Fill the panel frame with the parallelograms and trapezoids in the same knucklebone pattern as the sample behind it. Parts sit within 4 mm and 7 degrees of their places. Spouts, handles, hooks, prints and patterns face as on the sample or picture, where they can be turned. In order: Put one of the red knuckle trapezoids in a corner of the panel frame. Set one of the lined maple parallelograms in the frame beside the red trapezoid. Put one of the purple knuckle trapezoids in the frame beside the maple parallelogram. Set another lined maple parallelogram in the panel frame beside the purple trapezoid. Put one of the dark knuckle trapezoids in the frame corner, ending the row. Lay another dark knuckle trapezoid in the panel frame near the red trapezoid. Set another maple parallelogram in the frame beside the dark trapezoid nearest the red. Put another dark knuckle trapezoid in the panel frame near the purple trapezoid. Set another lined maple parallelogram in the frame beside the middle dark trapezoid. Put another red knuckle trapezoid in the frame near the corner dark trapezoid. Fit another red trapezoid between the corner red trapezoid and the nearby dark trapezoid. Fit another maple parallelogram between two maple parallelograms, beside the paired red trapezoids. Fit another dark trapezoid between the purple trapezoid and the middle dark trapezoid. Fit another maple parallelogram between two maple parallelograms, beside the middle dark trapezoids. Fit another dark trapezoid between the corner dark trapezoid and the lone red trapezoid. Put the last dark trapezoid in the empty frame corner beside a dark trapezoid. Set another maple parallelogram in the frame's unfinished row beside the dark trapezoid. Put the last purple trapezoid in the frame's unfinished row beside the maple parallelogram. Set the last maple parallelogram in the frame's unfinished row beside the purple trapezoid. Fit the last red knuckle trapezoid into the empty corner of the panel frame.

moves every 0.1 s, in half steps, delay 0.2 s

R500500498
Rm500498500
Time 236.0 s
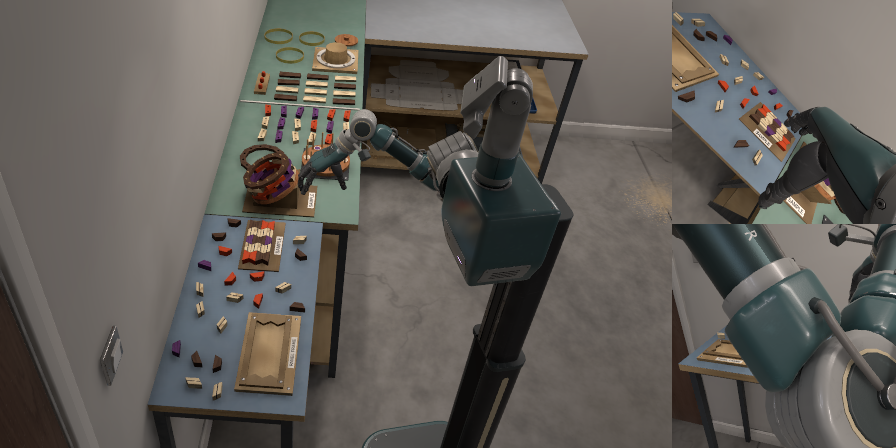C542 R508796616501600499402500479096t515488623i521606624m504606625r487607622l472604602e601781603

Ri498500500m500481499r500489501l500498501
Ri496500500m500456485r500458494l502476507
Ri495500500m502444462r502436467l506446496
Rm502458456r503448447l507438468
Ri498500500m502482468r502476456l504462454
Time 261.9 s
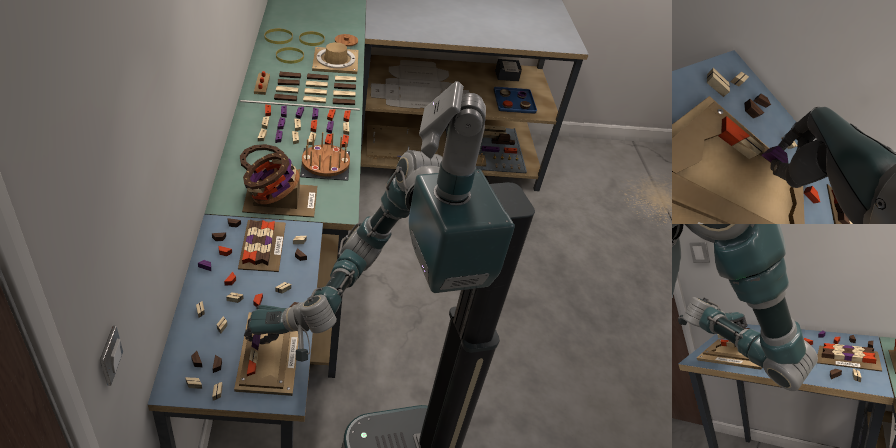C542 R469842516472593525404471501007t516530624i516560625m506545563r489542556l478542551e536818580

R498514496
R500520498502502494500
R502520498
R502516498
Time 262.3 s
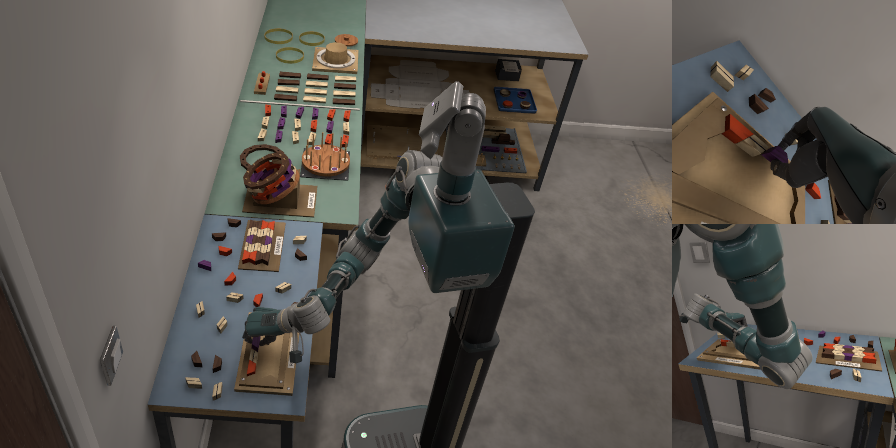C542 R468844515480594527402479503007t516530624i516560625m506545563r489542556l478542551e535818577

R502510496
R500506498
hold
hold
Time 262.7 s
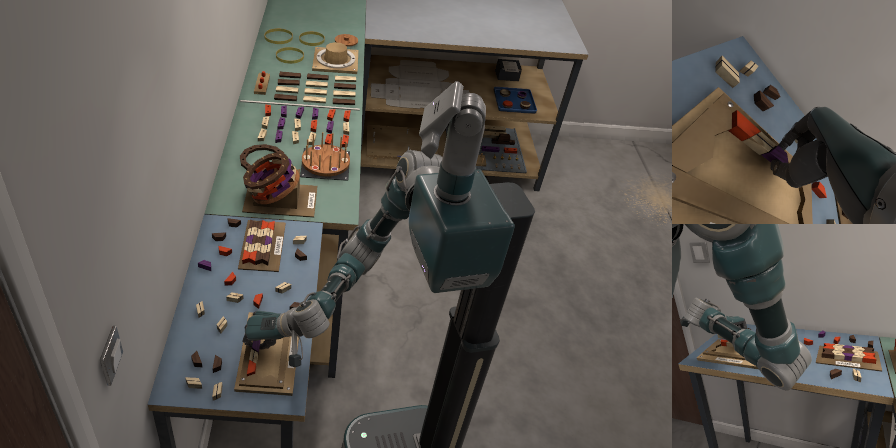C542 R468847515481594527402479503007t516530624i516560625m506545563r489542556l478542551e536818577

hold
R502500498498498498500t500506499i500495499
R502502498498496498500t500501500i500499500
Rt500499500i500501500
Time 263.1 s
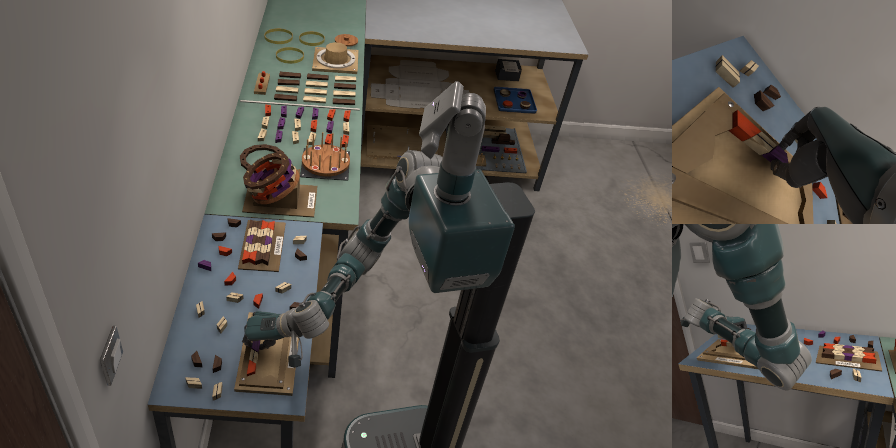C542 R468847515481594527402479503007t516530624i516560625m506545563r489542556l478542551e536818577

R502500498500498500500t500498500i500501500
R502492498t500498500i500502500
R500484500t501497500i500503500
R492474506498496498500t500494500i500508500m500498503r500500503l501498502
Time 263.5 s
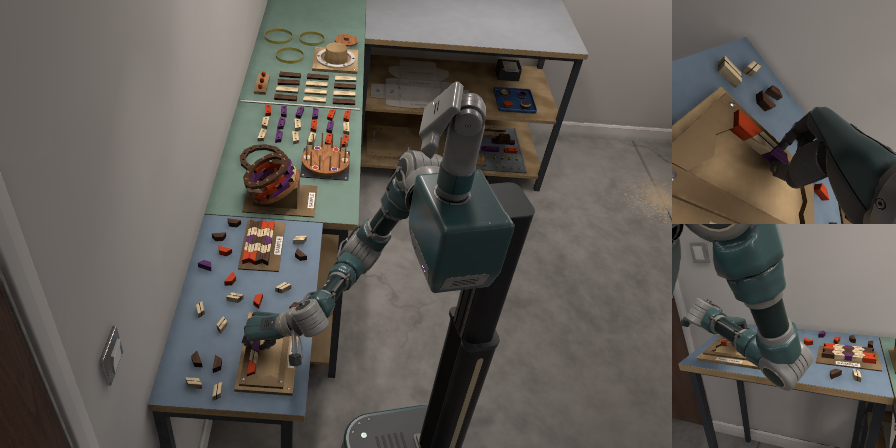C542 R468847515482595526402480501010t516528625i516561626m506545563r489542556l478542551e536818577

R482466516494492496500t500496500m500499503r500499504l501497503
R462464532492488494500t499498500m500499507r500498507l500499504
R446466546490486494500i499502500m500500506l500499503e470476556
R430478558488484494500m500500506r500500504e468468566
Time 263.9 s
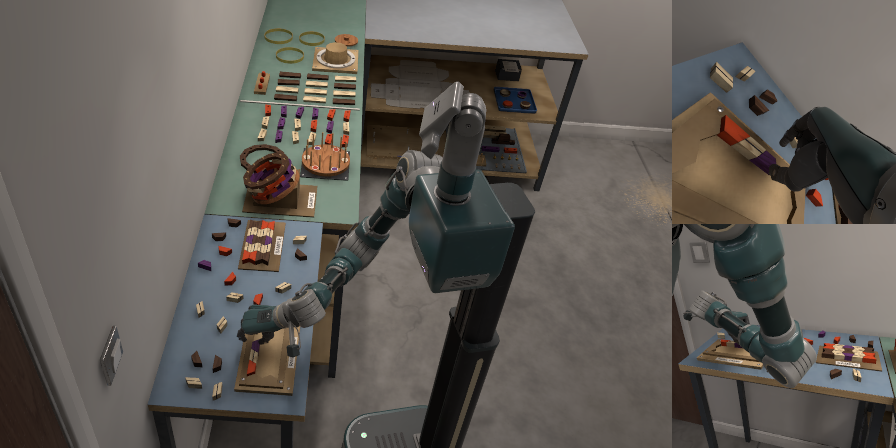C542 R465842517482596523402482498018t516523625i516569626m506544566r490542559l479539553e534817579

R424492564488482492500m500500502r500500502l501500502e472466570
R420506568488482492500m500500502r500500502l501500502e476464566
R422514566488482490500m500500502r500500502
R422520566488482490500l500500502
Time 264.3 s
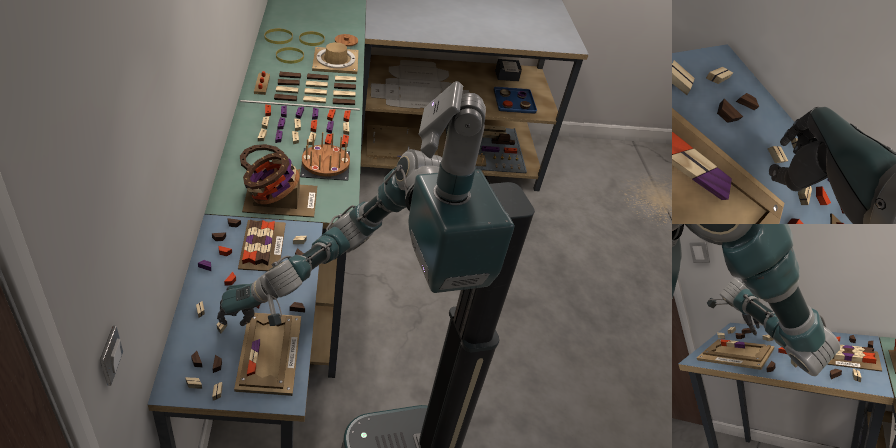C542 R451839529486598514402488488019t515523625i515570626m507544572r490541564l478539556e529812591

R424522562488482490500m500500502
R430524558488482492500l500500502
R440522550490484492500
R458516536492486492500
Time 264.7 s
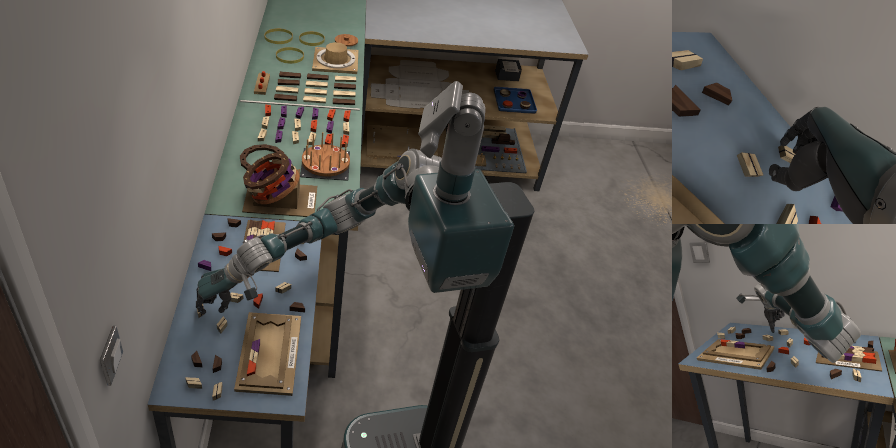C542 R437843540491599506403493478018t515523625i515570626m507543573r490541566l478539558e524805601

R472508522494490494500
R488504512
hold
hold
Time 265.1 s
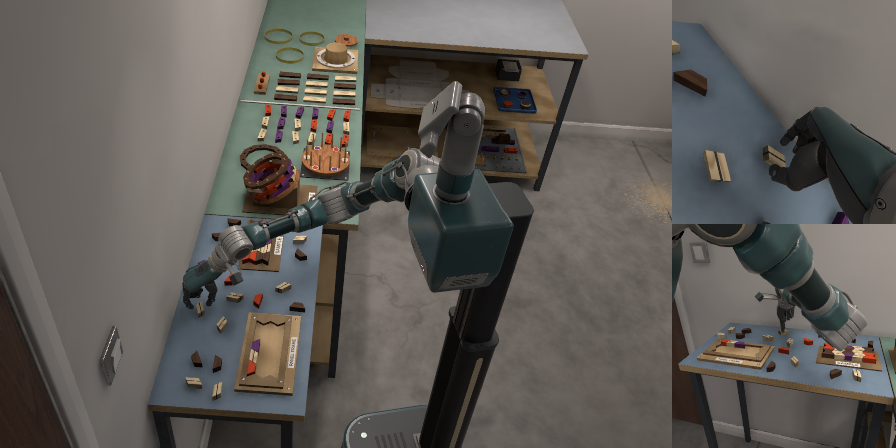C542 R426847548497600499405497468018t515523625i515570626m507543574r490541566l478539560e519800604

hold
hold
R504510496t500506500i500493500
R504518496
R504518496i501493500
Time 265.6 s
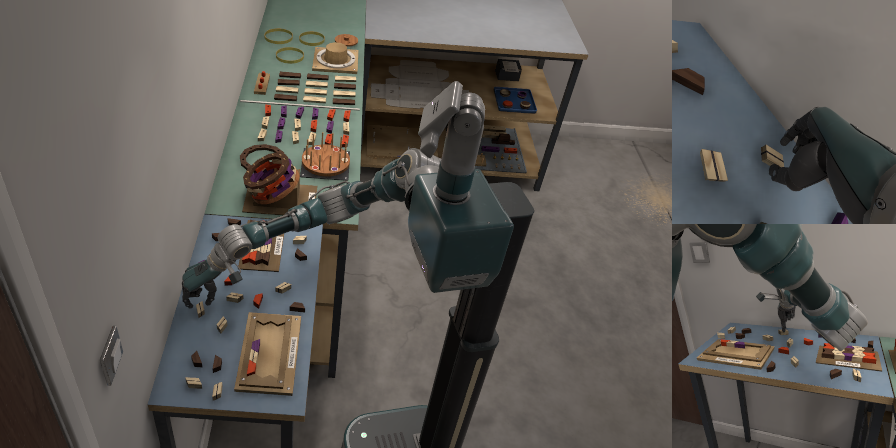C542 R426847548497600499405497468018t515523625i515570626m507543574r490541566l478539560e519799605

R502510498t500505500i501493500
Rt500504500i501493500
Rt500505500
Rt500504499i501494498
